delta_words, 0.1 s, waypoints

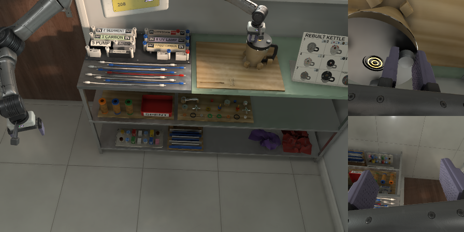R -563 1091 713, 0 100 0, -97 0 -26, 94. L 501 1238 1497, -1 100 0, -100 -1 9, 23. Base. Camera 1456, 2 80 59, 100 -2 0

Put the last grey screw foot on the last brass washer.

R right 0 L down 1 near 1 cw 54 close 4 B500500500
